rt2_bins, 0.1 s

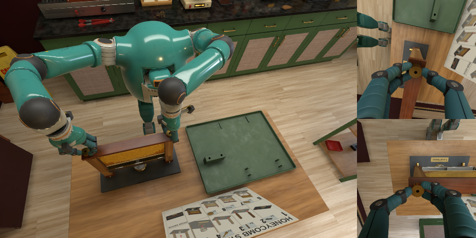R 507 -330 1169, -1 1 -100, -6 100 1, 17, tips 0 -17 144, 12 17 146, -12 17 146. L 506 -32 1167, 1 -1 -100, 99 14 0, 17, tips 0 18 144, 12 -17 146, -12 -16 146. Base. Camera 789 -107 1742, -50 18 -85, 25 97 6

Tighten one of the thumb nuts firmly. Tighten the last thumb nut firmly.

0 128 128 127 128 128 85 251 128 128 128 128 128 128 128 128 128 128 127 128 130 130 85 251 128 128 128 128 128 128 128 128 128 128 128 128
